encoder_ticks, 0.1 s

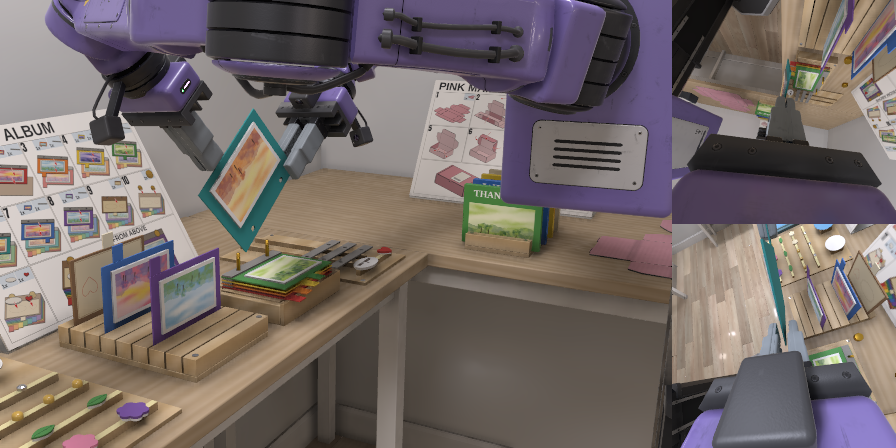R joints 100 42 74 121 -75 -32 8, 426 51 202, 12 76 -64, 97 -23 -9, 15. L joints 104 64 78 101 -17 -93 -42, 462 190 236, -22 -61 -76, 97 -23 -9, 1. Torso joints 805. Base. Camera -8 974 400, 35 -90 -26, -93 -37 1
3186,2530,2888,3427,1193,1679,2144,15,3226,2772,2930,3197,1852,986,1574,1,805,0,0,2048

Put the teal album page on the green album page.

3187,2530,2888,3428,1192,1679,2146,18,3226,2771,2930,3197,1853,985,1574,0,805,0,0,2048
